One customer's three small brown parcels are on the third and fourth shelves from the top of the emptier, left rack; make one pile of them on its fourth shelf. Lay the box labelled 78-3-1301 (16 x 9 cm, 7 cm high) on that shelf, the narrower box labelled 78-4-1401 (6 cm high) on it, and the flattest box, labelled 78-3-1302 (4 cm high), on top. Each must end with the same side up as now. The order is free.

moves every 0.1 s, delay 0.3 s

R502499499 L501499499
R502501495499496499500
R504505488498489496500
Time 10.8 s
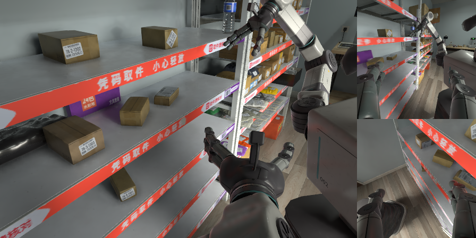C528 R558547472439573470456500590126t500425646i512574647m488574647e657573509 L535566347521507598598503479126t500575645i512426647m488426647e571640272

R505512479496480493500
R506517472493471490500
R508518467491465489500e458513521
R510516467490463488500e455513519
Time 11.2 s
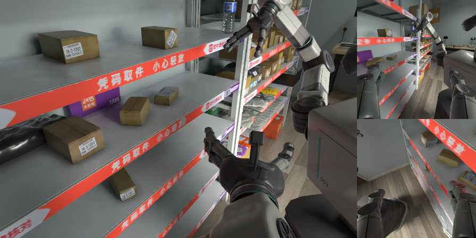C528 R559549469445575463447503585126t500425646i512574647m488574647e654573510 L535566347521507598598503479126t500575645i512426647m488426647e571640272

R514513468488462487500e451513516
R515508472487462487500e447514514
R515503477487464486500e444515511
R515499480487464483500e437515507
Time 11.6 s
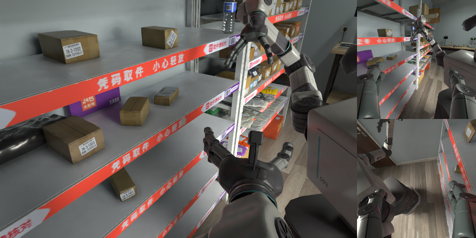C528 R563556456482574435416523549126t500425646i512574647m488574647e639579518 L535566347521507598598503479126t500575645i512426647m488426647e571640272

R514496485488465480500e428523502 L502499499
R511494490489466478500e417537495
R505493494491468477500e413546486
R499492495494469475500e416544476
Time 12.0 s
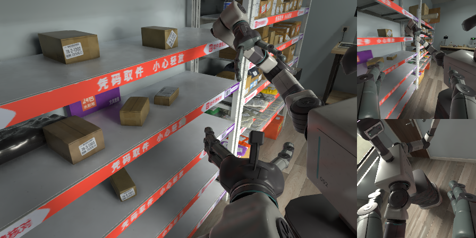C528 R569558448527561426410544504126t500425646i512574647m488574647e618584522 L535566347521507598598503479126t500575645i512426647m488426647e571640272

R494493494496470474500
R490495494498469473500
R486499496498468475500
R483503498498468478500e452540458
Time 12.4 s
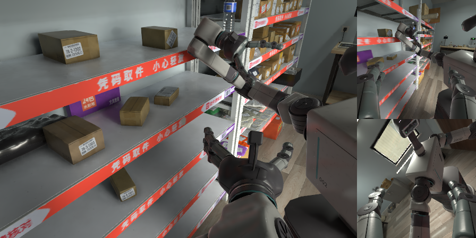C528 R572555446574536443437567460126t500425646i512574647m488574647e585600518 L535566347521507598598503479126t500575645i512426647m488426647e571640272

R481508500498468481500e454554445
R480513501496468484500e459564432
R480516502493469486500e469562428
R478519502490468488500e479560421
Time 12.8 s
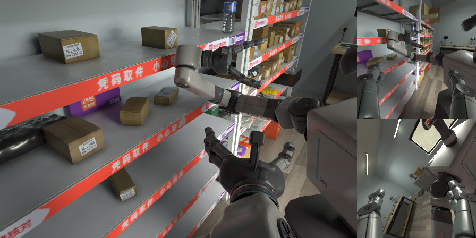C528 R567553445598503482486579441126t500425646i512574647m488574647e564613504 L535566347521507598598503479126t500575645i512426647m488426647e571640272

R475521502487467489500e488554416
R470524501483467489500e497546412
R465526500480468488500e505538414
R460527499478469488500e509527418
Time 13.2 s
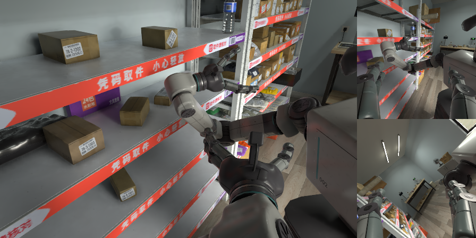C528 R556561448593482533535570438126t500425646i512574647m488574647e551638476 L535566347521507598598503479126t500575645i512426647m488426647e571641272

R456526498478471488500e513517420
R454524498481475489500e515508423
R452523498483478490500e517500425
R451522498485481491500e511493445
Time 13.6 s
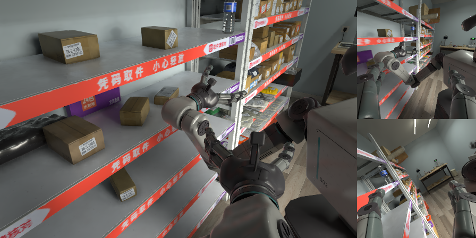C528 R540572449566485574571545446126t500425646i512574647m488574647e552654441 L535566347521507598598503479126t500575645i512426647m488426647e571640272

R449521498486483492500
R450521500488485493500
R449521502488486493500
R451521503489487494500
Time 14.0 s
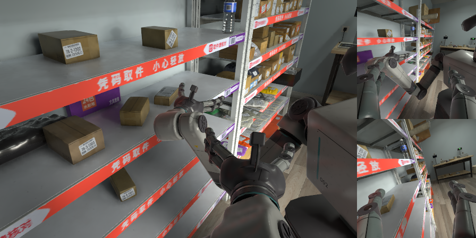C528 R519582448540497591590522461126t500425646i512574647m488574647e558655413 L535566346521507598598503479126t500575645i512426647m488426647e571640272

R452521504489488495500
R452521506490489496500e487485501
R451520508492489496500e485484505
R449517510494488497500e485485507
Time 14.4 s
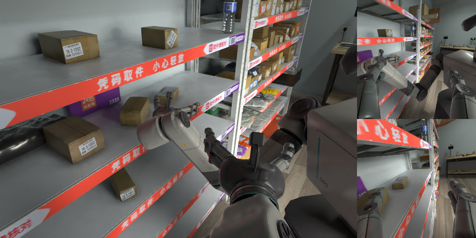C528 R500591448525508597596509475126t500425646i512574647m488574647e556650407 L535566347521507598598503479126t500575645i512426647m488426647e571640272

R448514511495486498500
R451512511495486499500
R455512510495487499500e487486510
R465509508496490500500e488489513
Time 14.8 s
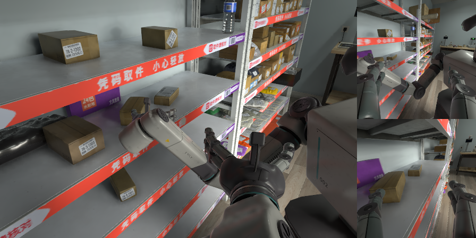C528 R477601450508519598600501491126t500425646i512574647m488574647e552645408 L535566347521507598598503479126t500575645i512426647m488426647e571640272

R477506507497493500500e491492511
R489502505
R496498503499498500500
hold
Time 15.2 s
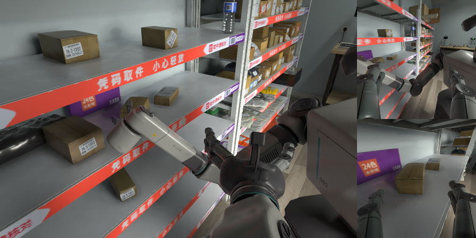C528 R460607452494525597600500507126t500425646i512574647m488574647e547640410 L535566347521507598598503479126t500575645i512426647m488426647e571640272

hold
hold
hold
R502499502
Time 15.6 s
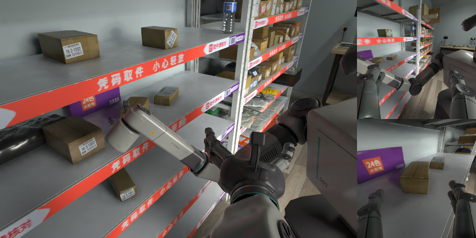C528 R457607452491526596600500509126t500425646i512574647m488574647e546639412 L535566347521507598598503479126t500575645i512426647m488426647e571640272

R503497503
hold
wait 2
R500503507499500500500t500502500i500498500m500498500
R499507515497501500500t500505500i500495500m500495500
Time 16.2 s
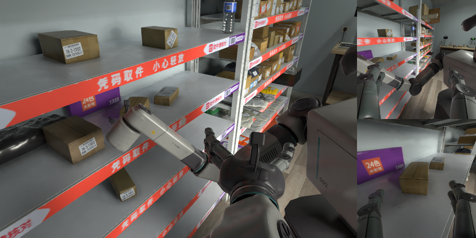C528 R458607453491526596600500509126t500425646i512574647m488574647e546639412 L535566347521507598598503479126t500575645i512426647m488426647e571640272

R498511524495501500500
R497511527495501500500i500501500m500501500
R498509526496501500500t500508503i500494502m500494502
R499506523t500501500i500498500m500498500
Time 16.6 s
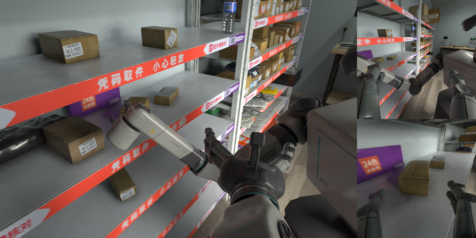C528 R457608456492528596600500509126t500427646i512571647m488571647e546639413 L535566347521507598598503479126t500575645i512426647m488426647e571640272

R500503521498500500500t500505501i500495501m500495501
R500501519t500514502i500489502m500489502
R500500519t500498499i500501499m500501499
R500500520t500502500i500498500m500498500
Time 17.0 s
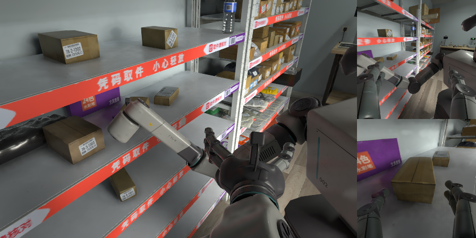C528 R456613467493533594600500507116t500433647i512566648m488566648e545640416 L535566347521507598598503479126t500575645i512426647m488426647e571640272

R500500518t500491497i500507498m500507498e497501512
R500499514
R501499508i500504499m500504499
hold
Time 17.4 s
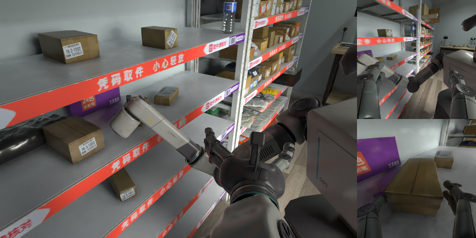C528 R455614474493534594600500507109t500437647i512563648m488563648e544640419 L535566347521507598598503479126t500575645i512426647m488426647e571640272

Rt500499500
hold
hold
hold
R501499500
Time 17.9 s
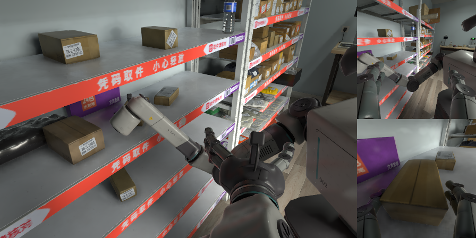C528 R455614477493534594600500507119t500432645i512567647m488567647e544641422 L535566347521507598598503479126t500575645i512426647m488426647e571640272

R501499499
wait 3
Rt500506500i500496499m500496499
Rt500512500i500490499m500490499
Rt500512500i500489500m500489500
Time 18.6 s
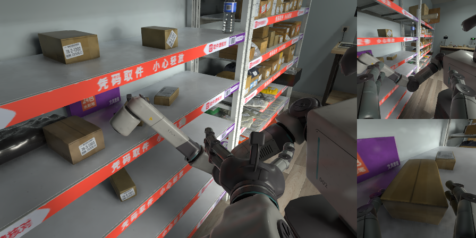C528 R455614477493534594600500507119t500431645i512567647m488567647e544641422 L535566347521507598598503479126t500575645i512426647m488426647e571640272

Rt500508500i500488500m500488500
Rt500505500i500487500m500487500
Rt500502500i500488500m500488500
Rt500506502i500492501m500493501
Rt500523501i500483500m500484500
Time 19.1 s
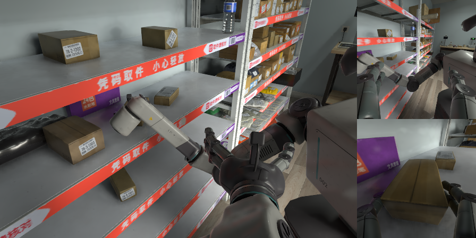C528 R455614477493534594600500507095t500443645i512556647m488556647e544641422 L535566347521507598598503479126t500575645i512426647m488426647e571640272

Rt500537498i500473499m500475499
Rt500533497i500472498m500473498
Rt500535494i500465495m500466495
hold
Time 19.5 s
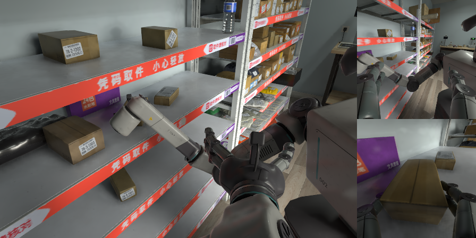C528 R455614477493534594600500507088t500446646i512552647m488551647e544641422 L535566347521507598598503479126t500575645i512426647m488426647e571640272

Rt500533495i500464495
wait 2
R501490501500500501500
R501482501
R502479501
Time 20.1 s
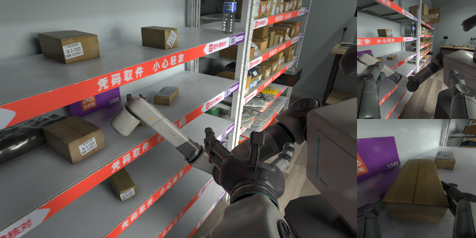C528 R455614477493534594600500507082t500451646i512550647m488549647e544641422 L535566347521507598598503479126t500575645i512426647m488426647e571640272

R502483501
R502489500
hold
R501498500
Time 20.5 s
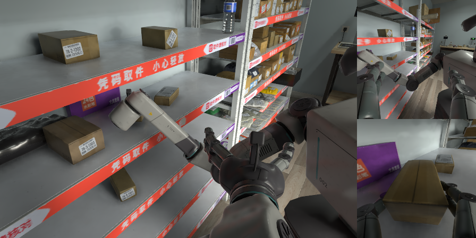C528 R455609477493534594600500507081t500452646i512550647m488549647e543638421 L535566347521507598598503479126t500575645i512426647m488426647e571640272

hold
R503498499500499500500
R509498493500498500500
R517498485501496500500
R528497474501493501500
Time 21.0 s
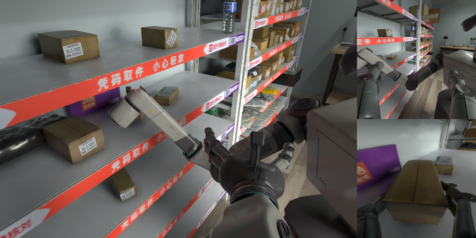C528 R455607477493534594600500507080t500452646i512550647m488549647e542637421 L535566347521507598598503479126t500575645i512426647m488426647e571640272

R538497466501491501500e527531483
R544497460501490500500e531532481
R545497459502490500500e533529481
R545498459502490500500e533526483
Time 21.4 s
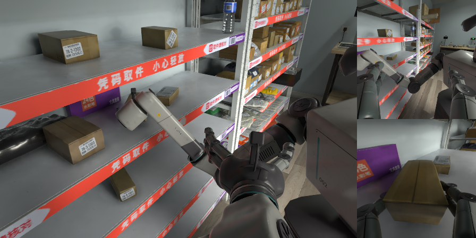C528 R461607472487534593599501513080t500452646i512550647m488549647e547643417 L535566347521507598598503479126t500575645i512426647m488426647e571640272

R545497460501491500500e528524498
R545498459501490500500e526523502
R544498460501490500500e527520497
R543501459501489500500e530517490
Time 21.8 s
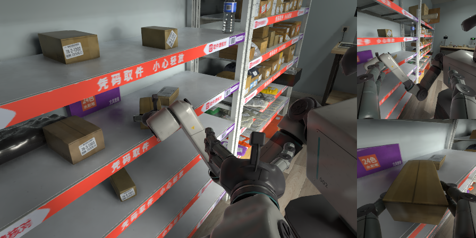C528 R478606455473532591596501528080t500452645i512550647m488549647e561656410 L535566347521507598598503479126t500575645i512426647m488426647e571640272

R540504456501489500500e528516498
R531513453501487500500e528518504
R519523453501485500500e525518513
R503534458501485500500e523517515
